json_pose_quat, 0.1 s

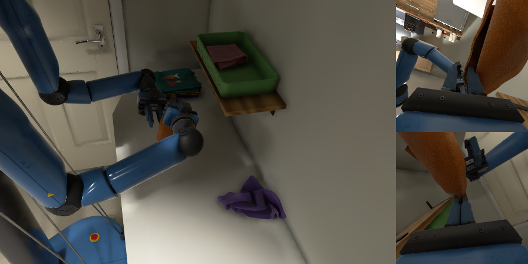R 471 63 1158, 5 97 -22, -92 13 38, 6. L 413 74 1078, 0 -99 -10, 98 2 -19, 25. Base. Camera 304 -658 1759, 24 68 -70, 96 -27 7
{"right": {"position": [0.471, 0.063, 1.158], "rotation": [0.358, -0.417, 0.661, 0.511], "gripper": 0.006}, "left": {"position": [0.413, 0.074, 1.078], "rotation": [0.426, 0.470, 0.574, -0.517], "gripper": 0.025}, "base": [0.000, 0.000, 0.000]}

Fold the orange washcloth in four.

{}
